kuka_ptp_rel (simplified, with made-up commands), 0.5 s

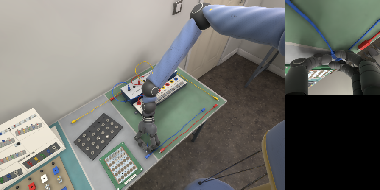R joints 65 56 -107 107 -34 3 -30, 572 -192 12, -3 57 -82, -94 26 21, 0, tips 0 -13 158, 15 16 161, -15 0 155. Torso joints 895. Base. Camera 494 119 921, 15 -60 -79, -98 -20 -4

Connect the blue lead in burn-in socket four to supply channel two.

PTP_REL {A1 1.03, A2 0.91, A3 0.66, A4 1.74, A5 -1.32, A6 -0.19, A7 1.00}
SET_thumb({thumb_x 0.0, thumb_y 2.3, thumb_z 0.1})
SET_index({index_x 0.0, index_y -3.4, index_z -1.3})
SET_middle({middle_x 0.0, middle_y -2.5, middle_z -1.0})
